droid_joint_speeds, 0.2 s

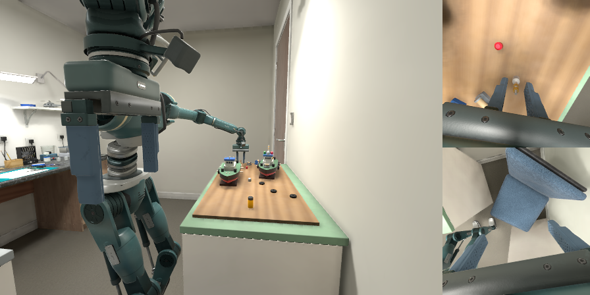R joints 138 15 123 86 32 61 109, 356 -579 264, 0 0 -100, 0 -100 0, 110. L joints 79 67 -100 59 -83 70 -100, 460 574 49, 0 0 -100, -100 1 0, 31. Torso joints 465. Base. Camera 502 -806 330, -13 98 -13, 99 13 0

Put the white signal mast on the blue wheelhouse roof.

[0.00, 0.00, 0.00, 0.00, 0.00, 0.00, 0.00, 0.00, -0.18, -0.10, 0.00, -0.15, 0.07, -0.16, -0.06, 0.72, 0.000, 0.000, 0.000, 0.00]
